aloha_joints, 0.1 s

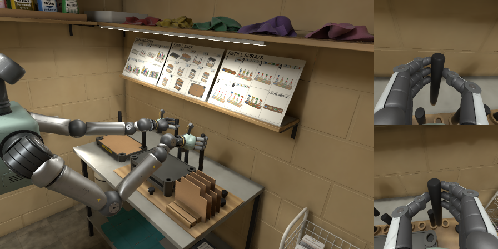R joints 37 12 -3 89 -9 -48 107, 841 -297 1056, 97 -3 -24, -3 -100 0, 18, tips 0 -19 144, 23 16 147, 0 17 147, -23 16 147. L joints 65 2 -59 51 12 -38 139, 917 -5 1032, 98 -7 -19, -7 -100 -1, 19, tips 0 20 144, 23 -15 147, 0 -16 146, -23 -15 146. Torso joints 676. Base. Camera -69 -1083 1619, 66 65 -37, 72 -69 6
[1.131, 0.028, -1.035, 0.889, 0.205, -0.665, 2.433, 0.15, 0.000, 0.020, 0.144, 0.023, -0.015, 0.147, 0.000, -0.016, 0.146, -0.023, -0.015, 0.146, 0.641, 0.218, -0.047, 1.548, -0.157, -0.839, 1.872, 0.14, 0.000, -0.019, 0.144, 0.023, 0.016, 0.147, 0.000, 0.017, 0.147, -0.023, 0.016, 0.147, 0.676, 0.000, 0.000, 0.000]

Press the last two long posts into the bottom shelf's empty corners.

[1.141, 0.033, -1.011, 0.878, 0.171, -0.643, 2.436, 0.03, 0.000, -0.007, 0.130, 0.023, 0.001, 0.140, 0.000, -0.001, 0.140, -0.023, -0.001, 0.140, 0.641, 0.211, -0.031, 1.574, -0.190, -0.861, 1.880, 0.03, 0.000, 0.010, 0.130, 0.023, -0.002, 0.139, 0.000, 0.001, 0.140, -0.023, 0.001, 0.140, 0.676, 0.000, 0.000, 0.000]
